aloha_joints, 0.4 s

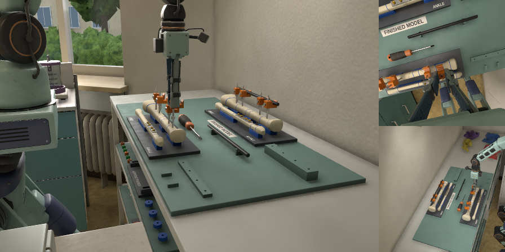R joints -39 17 -35 123 14 44 -4, 407 50 149, -1 1 -100, -4 -100 -1, 17. Torso joints 348. Base. Camera 131 -843 357, 32 90 -29, 94 -34 0
[-0.672, 0.292, -0.614, 2.153, 0.251, 0.773, -0.068, 0.12, 0.348, 0.000, 0.000, 0.000]

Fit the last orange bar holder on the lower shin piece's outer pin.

[-0.664, 0.310, -0.602, 2.161, 0.268, 0.749, -0.078, 0.07, 0.348, 0.000, 0.000, 0.000]
